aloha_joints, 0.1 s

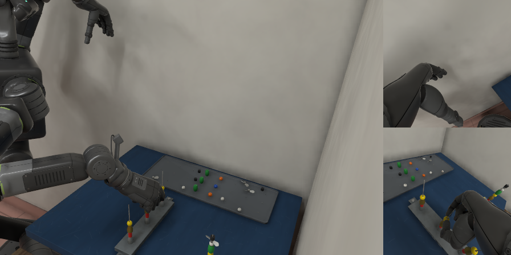R joints 107 130 -104 123 -105 50 -143, 267 -541 88, 17 25 -95, 82 -58 0, 2, tips 17 34 106, 18 57 108, 7 44 66, -10 42 59, -22 40 53. L joints 161 -11 -92 72 119 -115 105, 298 -96 469, 1 10 -99, -85 -52 -6, 96, tips 15 12 123, 21 -106 124, 4 -106 125, -13 -107 122, -28 -104 102. Torso joints 243. Base. Camera -30 -1172 693, 50 74 -45, 84 -54 6
[2.803, -0.184, -1.611, 1.259, 2.069, -2.007, 1.826, 1.00, 0.015, 0.012, 0.123, 0.021, -0.106, 0.124, 0.004, -0.106, 0.125, -0.013, -0.107, 0.122, -0.028, -0.104, 0.102, 1.865, 2.277, -1.818, 2.149, -1.831, 0.874, -2.501, 0.02, 0.017, 0.034, 0.106, 0.018, 0.057, 0.108, 0.007, 0.044, 0.066, -0.010, 0.042, 0.059, -0.022, 0.040, 0.053, 0.243, 0.000, 0.000, 0.000]

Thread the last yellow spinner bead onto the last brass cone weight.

[2.803, -0.184, -1.611, 1.259, 2.069, -2.007, 1.826, 1.00, 0.015, 0.012, 0.123, 0.021, -0.106, 0.124, 0.004, -0.106, 0.125, -0.013, -0.107, 0.122, -0.028, -0.104, 0.102, 1.863, 2.278, -1.811, 2.149, -1.826, 0.877, -2.503, 0.01, 0.016, 0.033, 0.106, 0.018, 0.057, 0.108, 0.007, 0.044, 0.067, -0.011, 0.042, 0.059, -0.021, 0.040, 0.053, 0.243, 0.000, 0.000, 0.000]
